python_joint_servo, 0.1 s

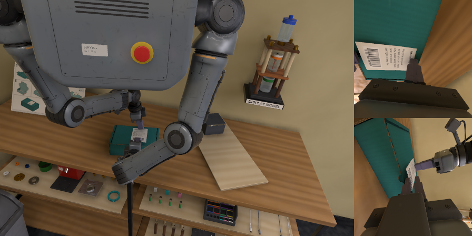R joints -18 -6 -54 50 68 24 -58, 275 -42 97, 97 -9 -23, 22 -2 97, 12. L joints 3 -8 -30 72 -5 -66 -60, 402 -56 91, 12 -22 -97, 99 -7 13, 0. Torso joints 681. Base. Camera -571 -55 836, 81 -15 -57, -12 -99 10
right.servo_j([-0.308, -0.113, -0.935, 0.874, 1.180, 0.419, -1.016])
right.gripper.move(0.012)
left.servo_j([0.060, -0.148, -0.526, 1.249, -0.084, -1.160, -1.046])
left.gripper.move(0.000)
torso.move(0.681)
base.move(0.000, 0.000, 0.000)

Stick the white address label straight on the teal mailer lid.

right.servo_j([-0.354, -0.043, -0.985, 1.044, 1.168, 0.305, -1.092])
right.gripper.move(0.015)
left.servo_j([0.063, -0.148, -0.524, 1.237, -0.084, -1.148, -1.048])
